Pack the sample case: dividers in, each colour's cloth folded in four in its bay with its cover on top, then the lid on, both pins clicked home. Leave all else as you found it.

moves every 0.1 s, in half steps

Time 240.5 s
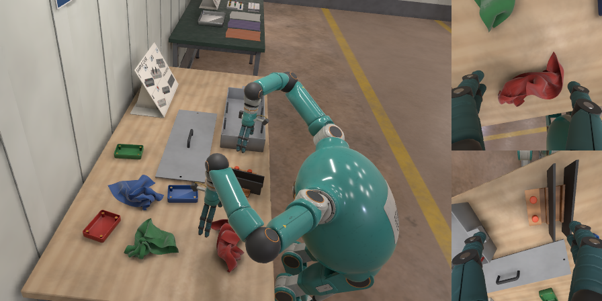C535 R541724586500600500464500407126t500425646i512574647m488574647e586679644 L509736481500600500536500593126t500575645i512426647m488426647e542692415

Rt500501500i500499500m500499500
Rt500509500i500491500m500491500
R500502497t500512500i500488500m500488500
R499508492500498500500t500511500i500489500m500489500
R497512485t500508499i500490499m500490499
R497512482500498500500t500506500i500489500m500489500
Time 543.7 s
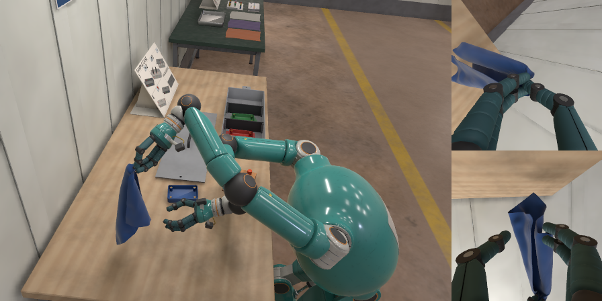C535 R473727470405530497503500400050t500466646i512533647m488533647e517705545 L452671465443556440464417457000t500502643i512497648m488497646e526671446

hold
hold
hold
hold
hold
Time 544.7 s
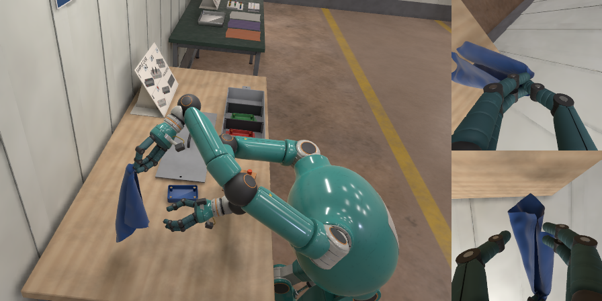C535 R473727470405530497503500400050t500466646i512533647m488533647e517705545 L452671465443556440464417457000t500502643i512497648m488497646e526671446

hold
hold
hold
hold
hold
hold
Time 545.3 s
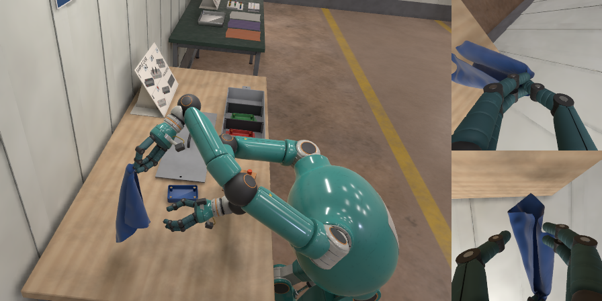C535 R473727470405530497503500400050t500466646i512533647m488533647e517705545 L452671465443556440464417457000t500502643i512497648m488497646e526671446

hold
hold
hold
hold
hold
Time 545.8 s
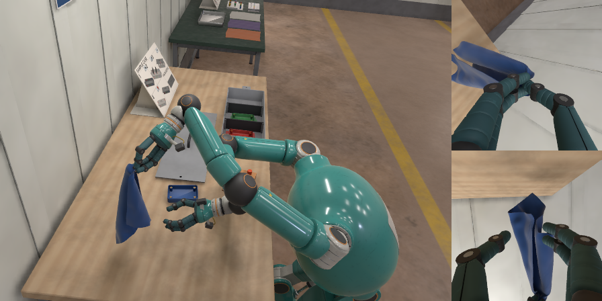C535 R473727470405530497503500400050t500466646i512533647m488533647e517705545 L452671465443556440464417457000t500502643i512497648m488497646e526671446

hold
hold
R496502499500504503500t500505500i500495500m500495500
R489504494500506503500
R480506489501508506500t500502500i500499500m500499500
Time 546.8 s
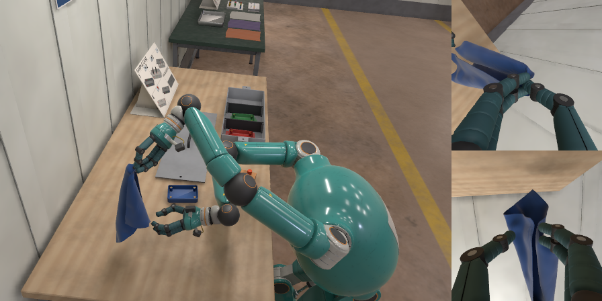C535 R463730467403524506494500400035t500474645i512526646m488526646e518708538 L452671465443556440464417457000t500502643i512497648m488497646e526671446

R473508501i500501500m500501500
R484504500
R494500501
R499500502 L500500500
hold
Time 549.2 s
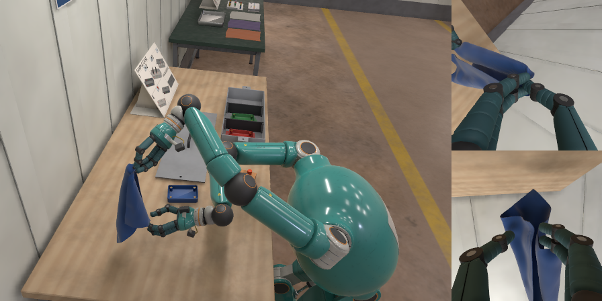C535 R459731467403524505494500400038t500472645i512527646m488527646e518709539 L451671465443556440464417457000t500502643i512497648m488497646e526671446

R497502500500502500500t500504500i500496500m500496500
R494504501
R493506502500504500500t500504500i500496500m500496500
R490508502500506500500t500504500i500496500m500496500e502498491
R489508504500506500500t500502500i500498500m500499500
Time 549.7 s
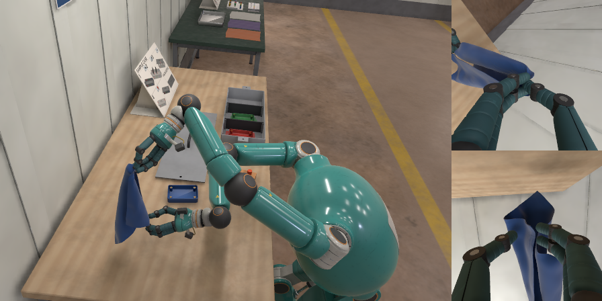C535 R457733468403524509491500400028t500477645i512522646m488522646e518710537 L452671465443556440464417457000t500502643i512497648m488497646e526671446

R489504504500506500500t500510497i500493498m500493498
R491504505500506500500t500502500i500498500m500498500
R491502505500506500500t500508498i500494499m500494499
R491500505500506500500t500499501i500500501m500501501
R491500505t500496502i500502501
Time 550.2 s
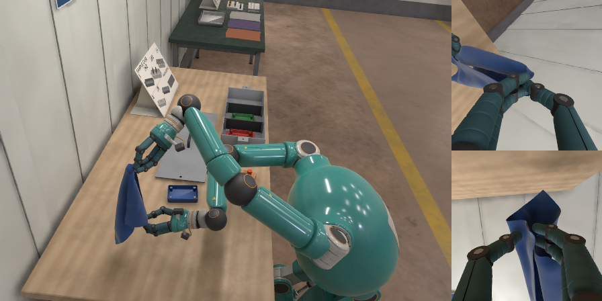C535 R455733470404524514485500401017t500483644i512517646m488518646e518710535 L451671465443556440464417457000t500502643i512497648m488497646e526671446

R493500502500504500500t500495502
R495500503
hold
hold
hold
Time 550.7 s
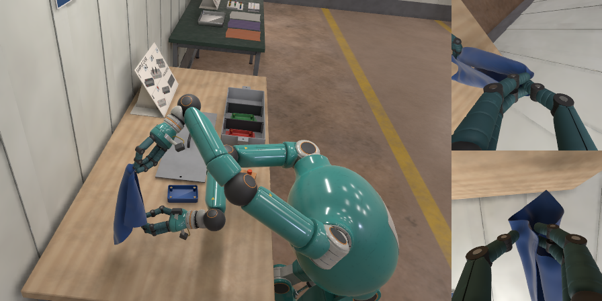C535 R454733470404524516484500401023t500480646i512520647m488520646e518710535 L452671465443556440464417457000t500502643i512497648m488497646e526671446

hold
hold
hold
hold
hold
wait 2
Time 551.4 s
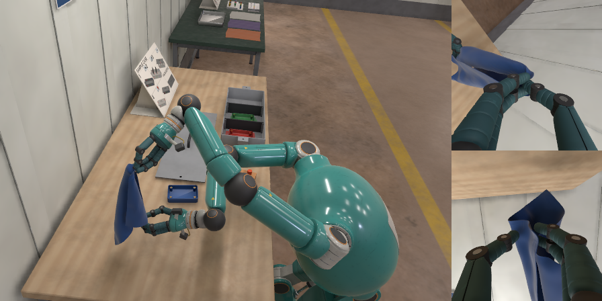C535 R454733470404524516484500401023t500480646i512520647m488520646e518710535 L451671465443556440464417457000t500502643i512497648m488497646e526671446

hold
hold
hold
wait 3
R501500498t500505500i500495500m500496500
R500500497
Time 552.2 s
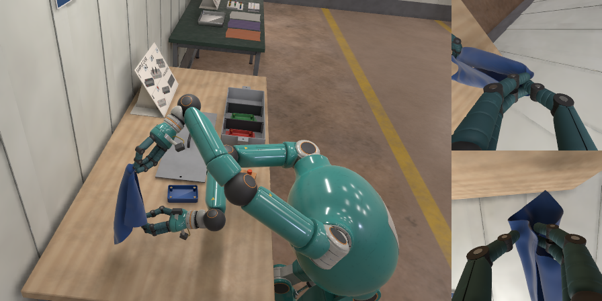C535 R454733470404524516484500401019t500482646i512518647m488518646e518710534 L451671465443556440464417457000t500502643i512497648m488497646e526671446

R498500496t500505500i500495500m500496500
R501500496t500505500i500495500m500496500
Rt500505500i500495500m500496500
Rt500505500i500495500m500496500
Rt500505500i500495500m500496500
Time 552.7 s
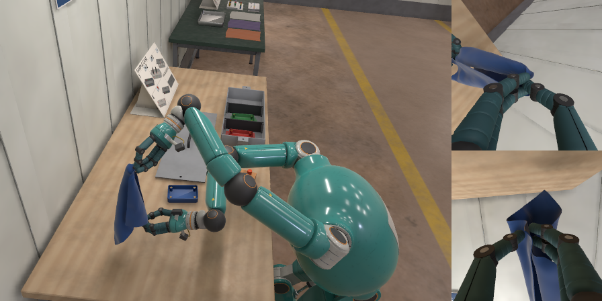C535 R454733469404524516484500401005t500489646i512510647m488512646e518710534 L452671465443556440464417457000t500502643i512497648m488497646e526671446

Rt500505500i500495500m500496500
Rt500505500i500495500m500496500
Rt500505500i500495500m500496500
Rt500505500i500494500m500496500
Rt500505499i500494499m500495500
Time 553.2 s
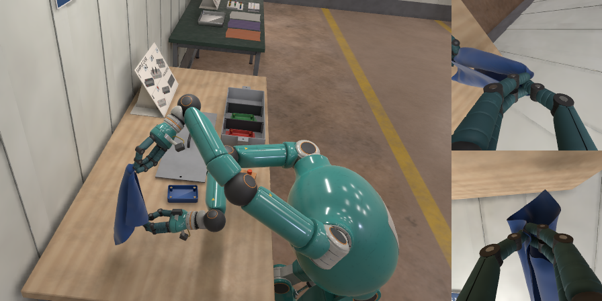C535 R454733469404524516484500401000t500494647i512506648m488508647e518710534 L451671465443556440464417457000t500502643i512497648m488497646e526671446

Rt500505499i500494499m500495500
Rt500502499i500496499m500494500
Rt500504498i500496498m500495499
Rt500516492i500486493m500489494
Rt500526485i500479489m500482490
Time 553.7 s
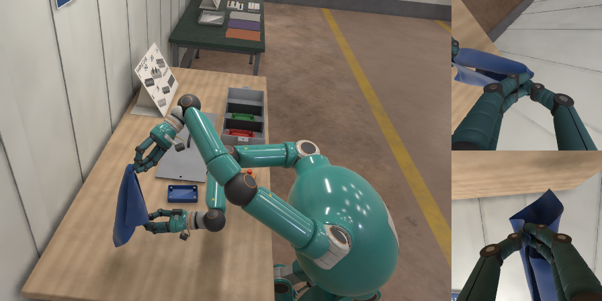C535 R454733469404524516484500401000t500495646i512504648m488505647e518710534 L451671465443556440464417457000t500502643i512497648m488497646e526671446

Rt500532479i500473485m500476486
hold
Ri500476486m500477487
hold
hold
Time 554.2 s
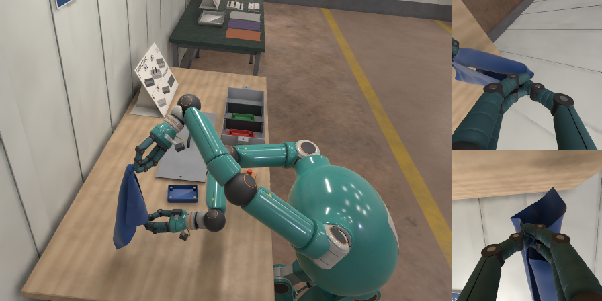C535 R454733469404524516484500401000t500497645i512502647m488504647e518710534 L451671465443556440464417457000t500502643i512497648m488497646e526671446

hold
hold
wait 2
R499498502503500500500
R501498506504498498500 L500500497500502500500
R501496511505494497500 L501500493500504497500
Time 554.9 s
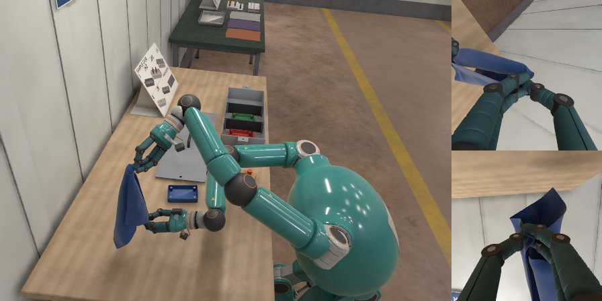C535 R454733470404525516484502401000t500497645i512502647m488504647e518710534 L451671465442556440464417457000t500502643i512497648m488497646e526671445

R502494517509492495500 L503500490500508497500
R501490524515490494500 L503500487501510498500
R501490527519488492500 L503502484503512497500
R500490528520486491500 L503502484501514496500e503492458
R502488530519486490500 L504500485501514496500e507488459
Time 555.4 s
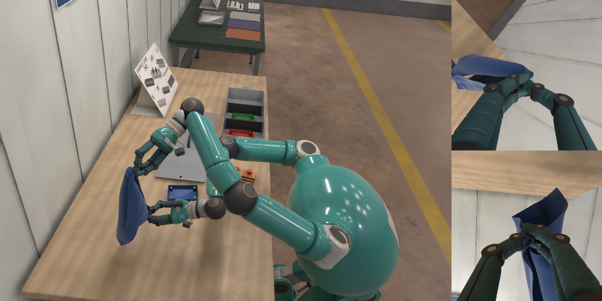C535 R454731476405529510495517402000t500497645i512502647m488505647e517705544 L452671462438558447457419461000t500502643i512497648m488497646e525671436

R503486528519488490500 L504500485501512496500
R503486528520488491500 L503502484501514496500
R503486528519486490500 L503504484501514496500
R503486528519486490500t500528481e507470539 L503504484501514496500
R501484527520486491500e509466536 L503502487503514497500
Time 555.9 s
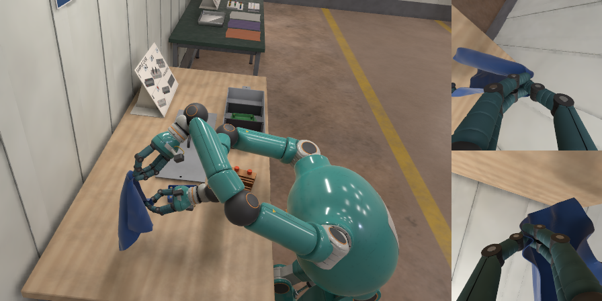C535 R455727484407537503510534407000t500498645i512501647m488505647e518698556 L453672458434561456449421467000t500502644i512498648m488497646e526670426

R501484527520488491500 L504504485503514497500
R504484527519488490500 L503506484501514496500
R503478525519486490500 L501504486501514496500
R503480525519486490500 L502506488501514496500
R504480524520486491500 L503508487501514496500
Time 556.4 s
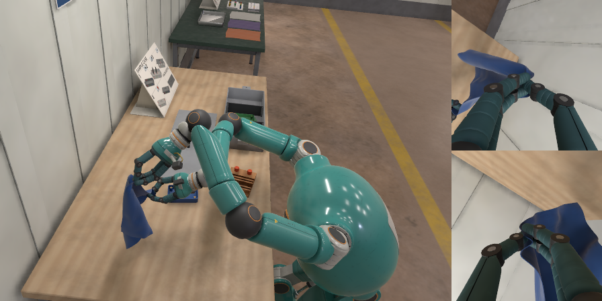C535 R456722491410544499525549417000t500498645i512501647m488505647e521691565 L453673454431564466442423473000t500502644i512498648m488497646e527672417

R504480524520486491500 L503508487501512496500
R504478521519486490500 L500508487501512496500
R502478523519488490500 L502508488500514497500
R502476523519488492500 L502510488500514497500
R505476519519486492500 L500510490503514497500
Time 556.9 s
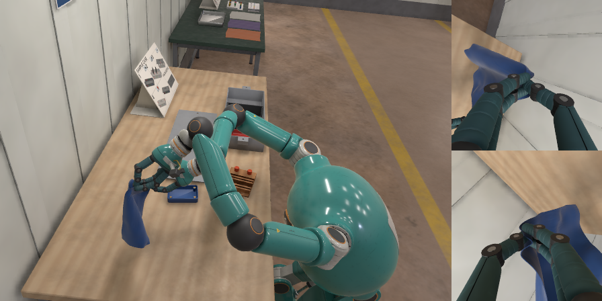C535 R457717497415552497539561431000t500498645i512501647m488505647e525685571 L454676451430566475437425480000t500502644i512498648m488497646e528674409

R504476521519486490500 L502510488503514497500
R502474520519486490500 L502512491501514496500
R502474517520486491500 L502512491501514496500
R503474515520488491500 L502512491501514496500
R503474515520488491500 L502512491501514496500
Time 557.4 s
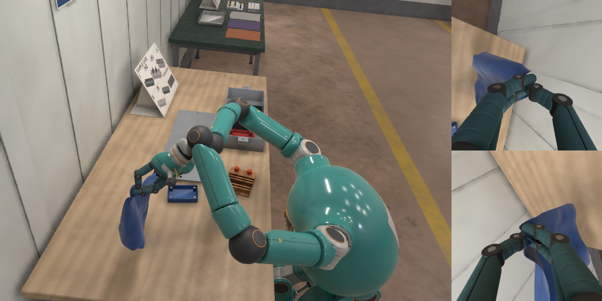C535 R458710502420560497553568449000t500498645i512501646m488505647e528680575 L454679449429569485432428488000t500499642i512507643m488497646e529678402

R503474515520486491500 L501514493501514496500t500480486i500514491
R501474514519486490500e513476500 L501514493501514496500
R501474514519486490500 L502516494501514496500
R503472513520486491500 L502518494501514496500
R502472510520488491500 L502524494501514496500
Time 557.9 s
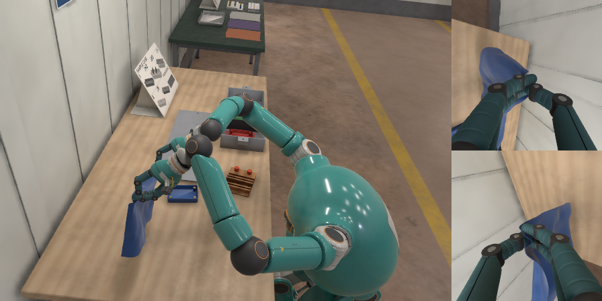C535 R459703506426568499565570470000t500498645i512501646m488505647e531675575 L454684447431572495428431497000t500499642i512507643m488497646e531681396

R502472510519488492500 L503526497501514498500
R502472510519486492500 L504530498500512497500
R502470510520486491500 L503528500501510496500
R502476507518488491500 L503524503
R501482506512492494500 L503520500501506498500
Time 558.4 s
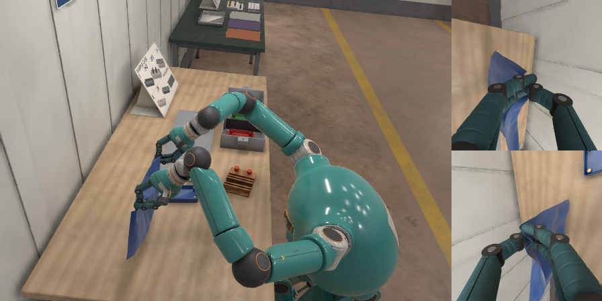C535 R459695509432573503573568491000t500498645i512501646m488505647e532671572 L455691447433574502426433503000t500499642i512507643m488497646e532685391

R501488506508496496500 L502514501
R500494503505496497500 L500506500
hold
R500500500 L500502500
hold
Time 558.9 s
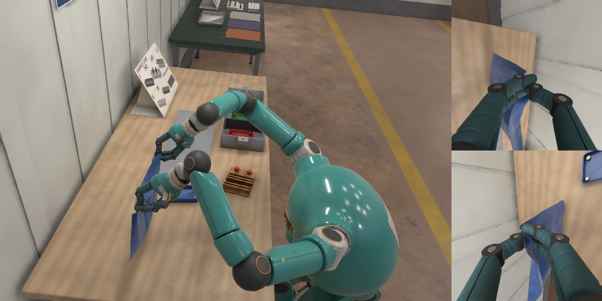C535 R459693510434575504574567496000t500498645i512501646m488505647e532670571 L455693447433574504426433504000t500499642i512507643m488497646e532686390

hold
hold
hold
hold
hold
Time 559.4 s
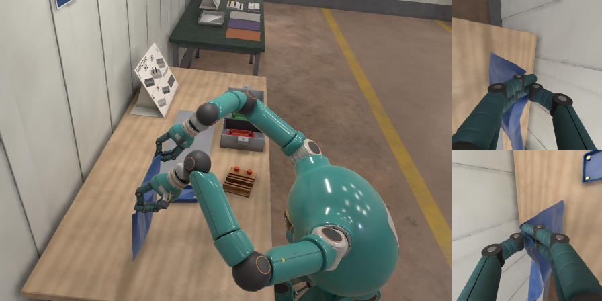C535 R459693509433575504574567496000t500498645i512501646m488505647e532670571 L455693447433574504426433504000t500499642i512507643m488497646e532686390

hold
hold
hold
hold
hold
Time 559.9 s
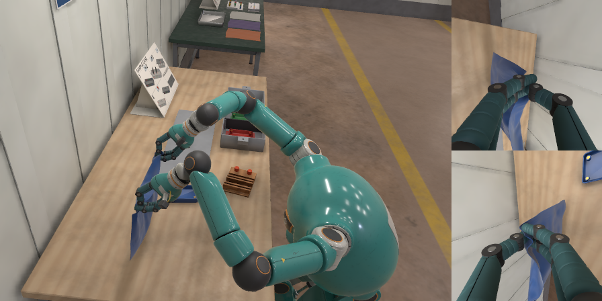C535 R459693509433575504574567496000t500498645i512501646m488505647e532670571 L455693447433574504426433504000t500499642i512507643m488497646e532686390

hold
hold
hold
hold
hold
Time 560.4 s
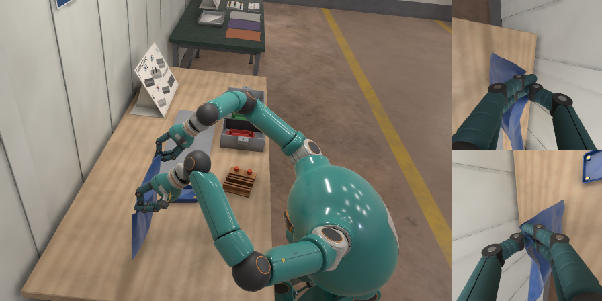C535 R459693510433575504574567496000t500498645i512501646m488505647e532670571 L455693447433574504426433504000t500499642i512507643m488497646e532686390

hold
hold
hold
hold
R504502501 L503504500
R507506501 L507508498
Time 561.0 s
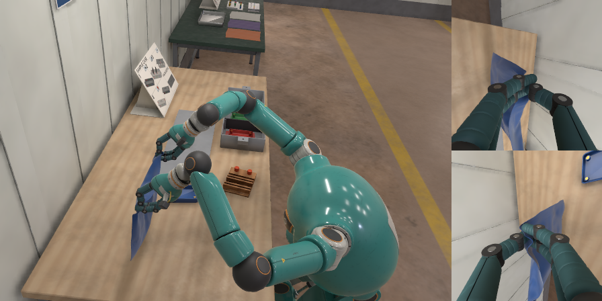C535 R460694510433575504574567496000t500498645i512501646m488505647e533670571 L456694447433574504426433504000t500499642i512507643m488497646e532686390

R514514501 L517514495498502499500
R523522500500500497500 L522520495500500497500
R527526501 L526524493501500496500
R530528501500500497500 L529528493
R528532500501500496500 L529532493500500497500
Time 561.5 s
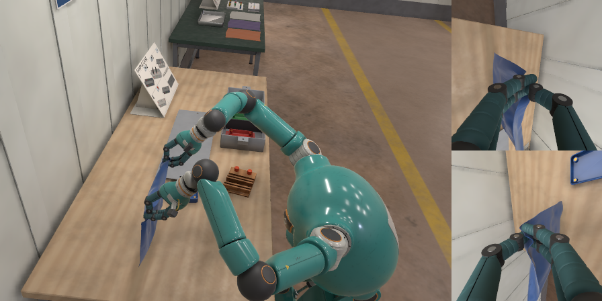C535 R467701510435576504576565496000t500498645i512500646m488505647e533671575 L463700445435576504424435505000t500499642i512507643m488497646e535689385

R526534500501500496500e503502513 L526534493498500496500
R523538500501500496500 L524538496499500494500
R521538499501500496500 L521540496
R518540500499500494500 L518540497501500496500
R518538500 L517538498499500494500
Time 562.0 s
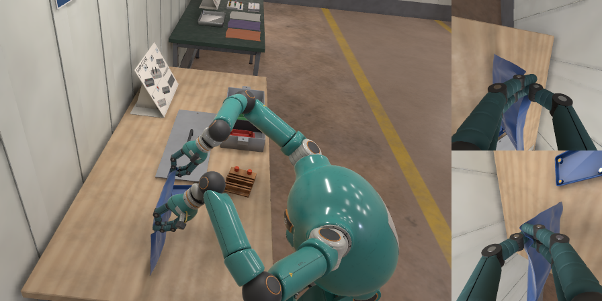C535 R473711510438578504578562495000t500498645i512500646m488505647e533673578 L469711444438578504422437504000t500499642i512507643m488497646e539692380

R521538499499500494500 L521538499499500494500e510506488
R523538500501500493500 L524536499499500494500e513502487
R525534497501500493500 L527534499499502492500
R528532497499500492500 L530532498499502492500
R531530497499500492500 L530530498499500492500
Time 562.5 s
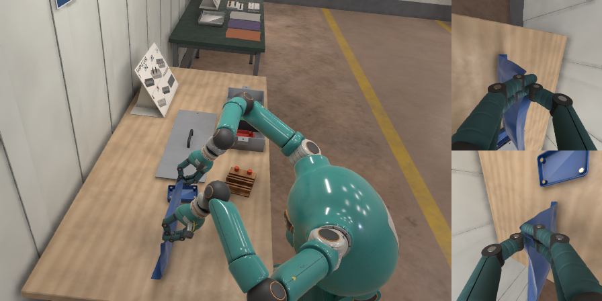C535 R480721509443582503582557495000t500498645i512500646m488505647e532677579 L476721444442582503419442506000t500499642i512507643m488497646e541693377

R532530498499500492500e502500504 L532530498499500492500
R532528498499500492500 L532528498500500490500
R532526498500500490500 L532528498500500490500
R532528498500500490500 L532530498499500492500
R532528498499500492500 L531530497499500492500
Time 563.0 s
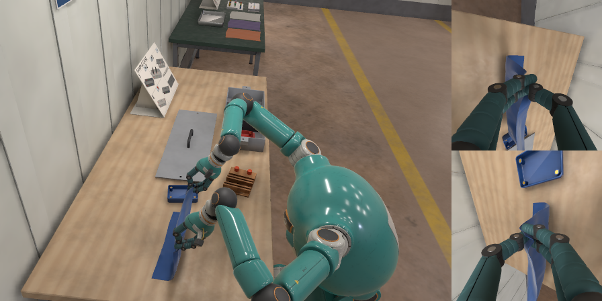C535 R489729509449586503586551495000t500498645i512500646m488504647e532678580 L485729443449586503414449505000t500499642i512507643m488497646e544695374

R532528498499500492500 L532528498500500490500
R532528498500500490500 L534528499500500490500
R532528498499500489500 L532528498498500490500
R532528498499500489500 L534526497499500489500
R534526499499500489500 L534526497499500489500
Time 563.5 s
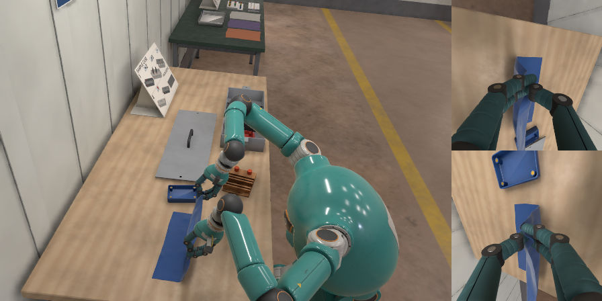C535 R499737508457590502590543495000t500498645i512500646m488504646e531680581 L494736443457590502410457505000t500499642i512507643m488497646e546696372

R535524498499500489500 L535524498499500489500
R535526498500500487500 L535524498500500487500
R534524497500500487500e497502497 L535524498500500487500
R535524498500500487500e498500499 L535524498500500487500
R535522498500500487500 L535524498499502486500
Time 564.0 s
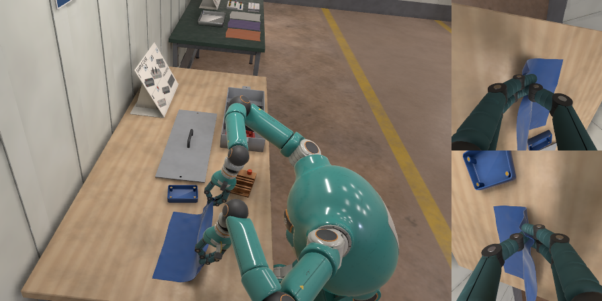C535 R509743508468595502595532494000t500498645i512500646m488504646e530681581 L505743442468595502405468505000t500499642i512507643m488497646e548697370

R535524498499500486500 L535524498499502486500
R535522498499500486500 L535522498500500487500
R532522498499500489500 L532520498499500489500
R527518499500500490500 L527518499498500490500
R518512500499500492500 L518514500499500492500
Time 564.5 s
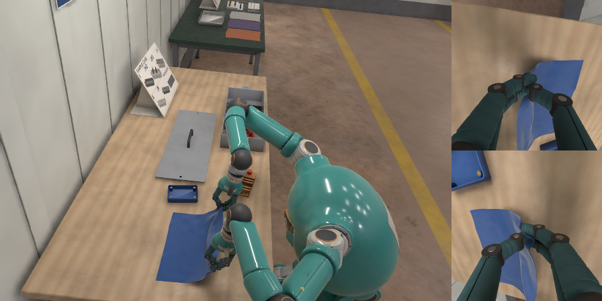C535 R518749507478598502597522494000t500498645i512501646m488504646e528684580 L513749441478598501403478506000t500499642i512507643m488497646e549698369

R511508499 L511508499
L506502499
hold
R500500500 L500500500
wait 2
R496500502500500497500 L497500500
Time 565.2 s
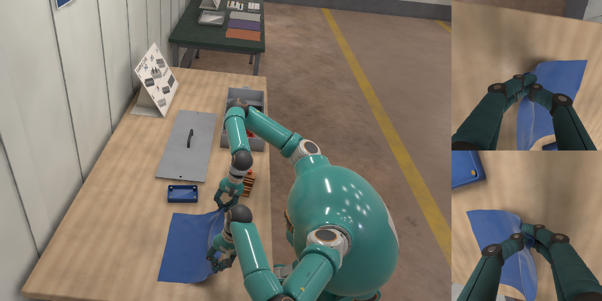C535 R519750507479598501598521494000t500498645i512501646m488504646e528685581 L514750441479598501402479506000t500499642i512507643m488497646e549698369

R490498502501500496500 L492498501500500497500
R483498502501500493500 L482498500499500492500e488498508
R476498504499500489500 L474498500500500490500e484500513
R469496506497500487500 L470496502500500487500e479500516
R465494505499500486500 L465496502499500486500
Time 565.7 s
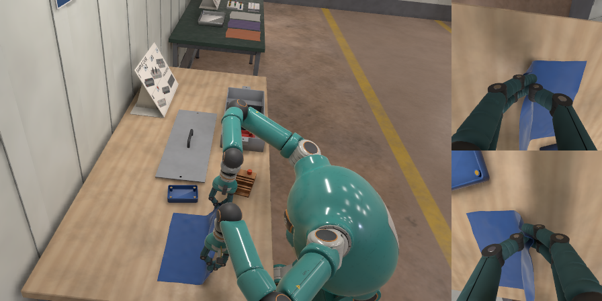C535 R513749508487599500599513494000t500498645i512501646m488504646e528687582 L509749441487599501401487506000t500499642i512507643m488497646e546698372

R465496505500500484500 L462496503499500486500
R465500505499498486500 L463498501499500486500
R463500504499500486500 L463500501500500484500t500482488
R462502505500500484500e492510488 L465502502498500483500
R463502504500500484500e491508485 L463504501498500483500
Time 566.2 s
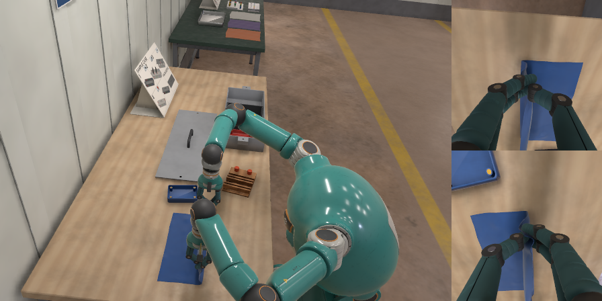C535 R504749509502600500600498494000t500498645i512501646m488504646e526690580 L500749442502600500400502506000t500497641i512507643m488498646e537700378

R465504505500500484500e490512484 L463504501500500482500
R465506505498500483500e488516483 L463506501498500480500
R465510505498500483500 L465510502497500482500
R466510503499500486500 L465510502498500483500
R466512503500500487500 L466512501500500482500
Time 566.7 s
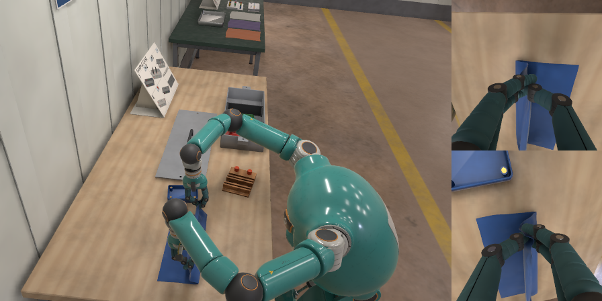C535 R494751510517599499598483494000t500498645i512501646m488504646e523695575 L490750443520598499402520506000t500497641i512507643m488498646e529703388

R466514503500500487500 L468516502498500483500
R468516502500500487500 L468518502498500483500
R470516502499500489500 L470516502499500486500
R476514501499500492500 L476514501499500489500e485472534
R483508502499500494500 L484510500499500492500e490468525
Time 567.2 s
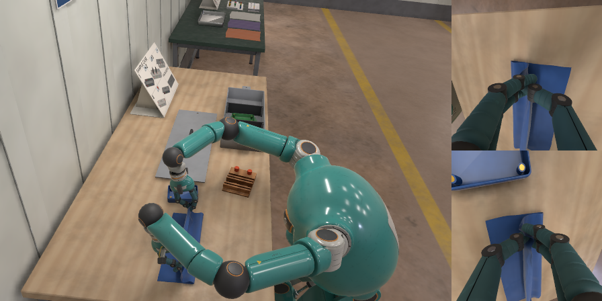C535 R486755511528596498596472494000t500498645i512501646m488504646e520700568 L482755443535594498407535506000t500497641i512507643m488498646e522704399

R492504501 L490504500e492488516
R497506500 L496506499500500497500e495500506
Le499498504
hold
hold
